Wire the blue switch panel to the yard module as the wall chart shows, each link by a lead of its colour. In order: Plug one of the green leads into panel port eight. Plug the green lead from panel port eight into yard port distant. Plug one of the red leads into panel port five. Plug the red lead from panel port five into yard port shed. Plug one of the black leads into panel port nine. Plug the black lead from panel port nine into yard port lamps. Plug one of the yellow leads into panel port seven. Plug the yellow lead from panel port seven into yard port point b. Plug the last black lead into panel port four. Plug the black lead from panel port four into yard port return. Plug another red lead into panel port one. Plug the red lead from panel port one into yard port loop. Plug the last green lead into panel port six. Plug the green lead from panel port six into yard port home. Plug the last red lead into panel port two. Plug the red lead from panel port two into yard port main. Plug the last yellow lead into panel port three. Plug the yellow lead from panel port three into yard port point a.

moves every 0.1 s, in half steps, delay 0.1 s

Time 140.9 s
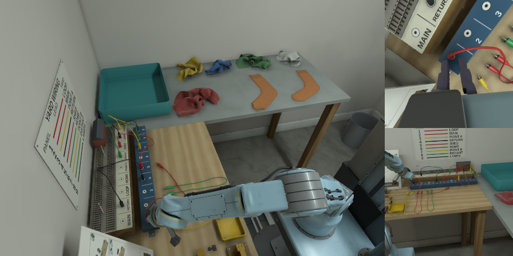C544 R461698342451582528553503585017e558618319

R521412543492508497500
R519430561476528494500
R515456569461546493500
R509478569455562494500
R507492564454570492500
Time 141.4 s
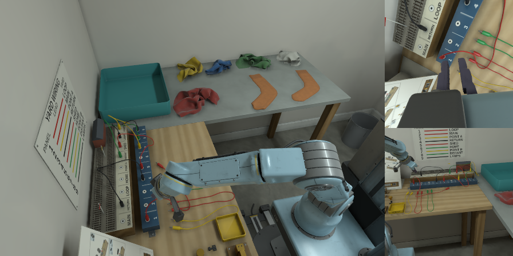C544 R467678354458588523569514571017e565608332

R505498558456574491500
R506498562461578493500
R508502561466582496500
R509502563472584500500
R508500567474586505500
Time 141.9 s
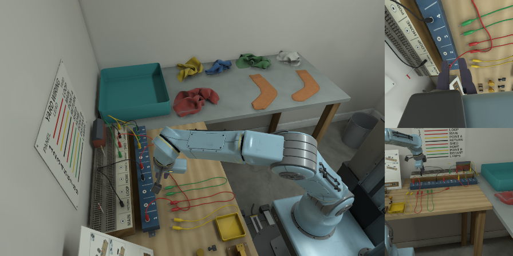C544 R470677373477597510597523492017e555612340

R510500567478586509500
R512500566479588512500
R511500562479584517500
R511500562478582526500
R513500562479578534500
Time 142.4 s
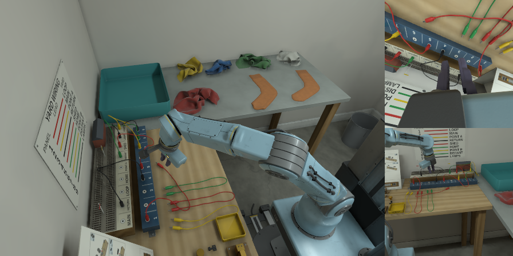C544 R472677390473596508556522420017e553614342

R512500555478574538500e512492493
R512502555475568542500e513490499
R510512556475558546500
R508520550477546545500e522476535
R504528533486526535500e519478538
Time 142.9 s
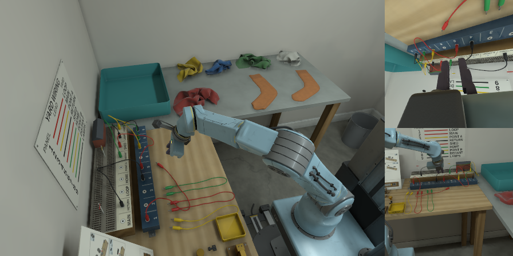C544 R475679406445583512491509401017e557610345

R501530519495512527500
R501530513498508524500
R502536510498506524500
R500546504500502522500e469526492
R496554500503500520500e446548465
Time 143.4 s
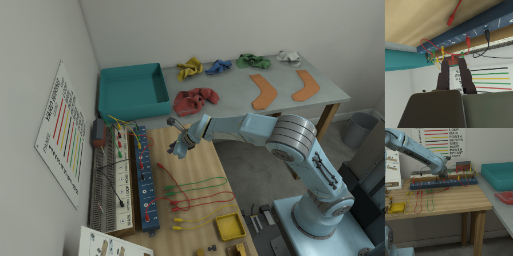C544 R475688411428567515479499402017e555610350

R492552495505500519500e443554464
R496546501504500516500e458540486
R496536501e475526501
R498522501
hold
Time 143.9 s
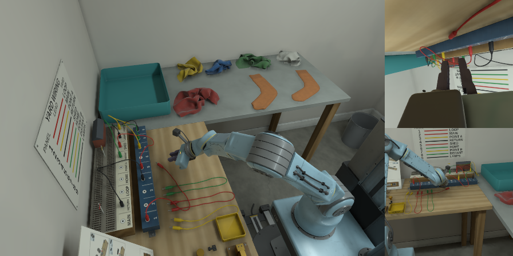C544 R474700410420558517479499402017e546620346

R500500500
hold
R498502501500500500510
R490508502
R480520503
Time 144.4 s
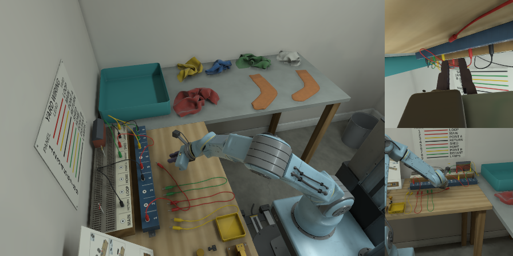C544 R474701410420558517479499402018e545620346

R466532506498500501500
R457542510
R460544509499500503500
R468538506
R478528504
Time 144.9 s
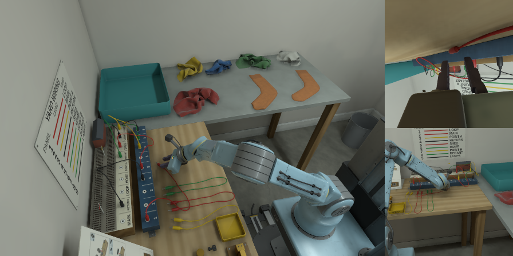C544 R464710412419557517479498402027e535632348

R488518502
R496508501
R500502500500500500473
R500500500
hold
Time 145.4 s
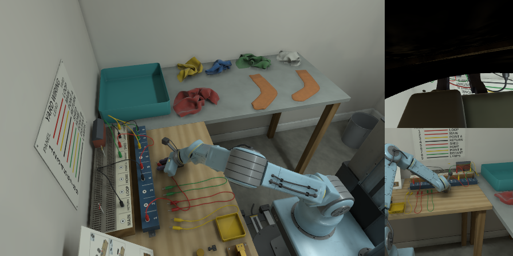C544 R462714413419557517479498402020e534634348

hold
hold
hold
R500498500
R500486500
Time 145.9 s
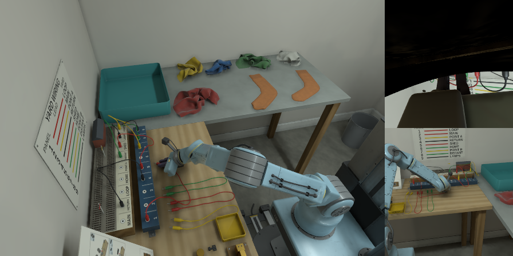C544 R462714413419557517479498402010e534634348

R500468500499500498500
R500452500496500491500
R500440500495500482500
R500434500497500480500
R498442501499496479500
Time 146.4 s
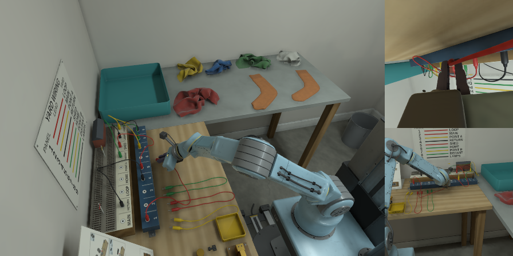C544 R462702413425564515479498402010e543622353

R498454501500492478500e521476511
R499462503502492478500e503496492
R499464498503490475500e493508481
R497458497512476470500e488514485
R497450497520460462500e489514498
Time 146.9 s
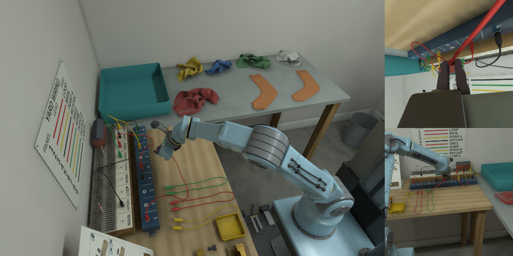C544 R462690413439579511488504401010e544620352

R495452493524446461500
R491456488528432462500
R483462477527422464500
R479468467527420469500
R475480462524418474500
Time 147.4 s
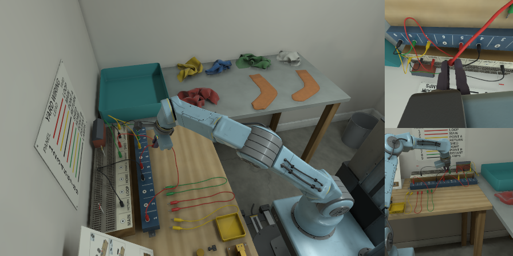C544 R459678409464593503550522416010e541623359

R472490455522414479500
R469496452520410486500
R470496449521410492500
R473498450520410497500
R473498450519410499500
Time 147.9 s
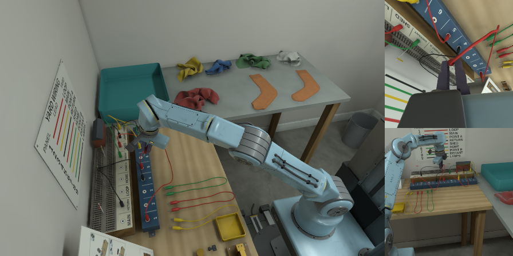C544 R451675396476597500596523486010e537628363

R473496452520410503500
R473496452519410506500
R473498452521412511500
R474498454522412517500
R476496453524414523500
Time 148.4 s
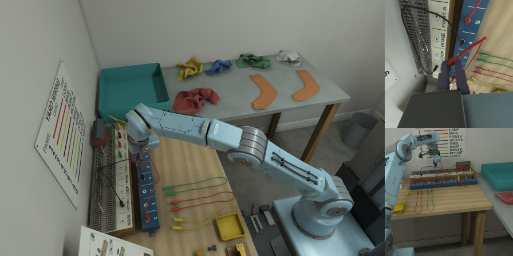C544 R444675383471596497571523566010e537628362

R475498456525416527500
R475504456526418529500
R472510455528420530500
R472532459527432531500e507490502
R474566465523446528500
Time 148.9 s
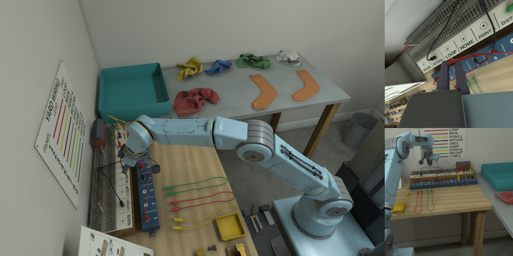C544 R437676371452587490499511599010e541623363

R480574475516466520500
R488556492
R496532500501498502500
hold
hold
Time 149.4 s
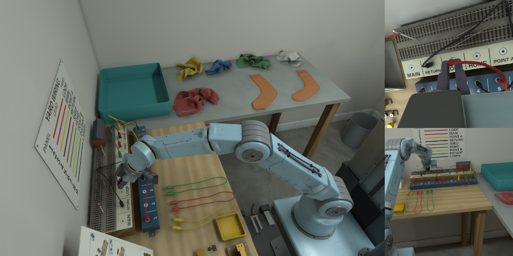C544 R433689367444582487477500597010e539625364

hold
hold
R502504499498500501500
R503506501496500501500
R501508502
R501510502
